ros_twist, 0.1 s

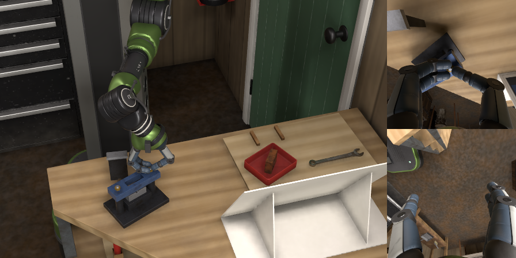R 661 -198 184, 0 0 -100, 100 0 0, 126, tips 0 -75 146, 12 74 147, -12 74 147. L 542 244 102, 1 0 -100, -5 100 0, 0, tips 0 9 130, 12 -8 131, -12 -9 131. Base. Camera 1667 448 1285, -74 -6 -67, -8 100 0

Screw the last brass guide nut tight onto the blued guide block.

right_twist: {linear: {x: 0.000, y: 0.000, z: 0.000}, angular: {x: 0.00, y: 0.00, z: 0.00}}
right_gripper: {position: 0.126}
right_thumb: {thumb_x: 0.000, thumb_y: 0.000, thumb_z: 0.000}
right_index: {index_x: 0.000, index_y: 0.000, index_z: 0.000}
right_middle: {middle_x: 0.000, middle_y: 0.000, middle_z: 0.000}
left_twist: {linear: {x: 0.000, y: 0.000, z: 0.000}, angular: {x: 0.01, y: 0.01, z: -0.18}}
left_gripper: {position: 0.000}
left_thumb: {thumb_x: 0.000, thumb_y: -0.009, thumb_z: -0.016}
left_index: {index_x: 0.000, index_y: 0.003, index_z: -0.013}
left_middle: {middle_x: 0.000, middle_y: 0.000, middle_z: 0.000}
cmd_vel: {linear: {x: 0.000, y: 0.000}, angular: {z: 0.00}}
